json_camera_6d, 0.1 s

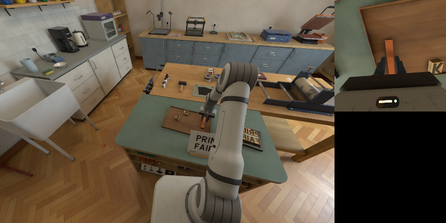R 295 69 919, 0 69 73, -93 -27 25, 27. Base. Camera 769, 0 -69 -73
{"arm": {"position": [0.295, 0.069, 0.919], "rotation": [-0.367, 0.678, -0.637, -0.930, -0.266, 0.254], "gripper": 0.027}, "base": [0.000, 0.000, 0.000]}

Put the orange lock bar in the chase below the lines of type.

{"arm": {"position": [0.295, 0.079, 0.928], "rotation": [-0.368, 0.678, -0.636, -0.930, -0.267, 0.254], "gripper": 0.027}, "base": [0.000, 0.000, 0.000]}
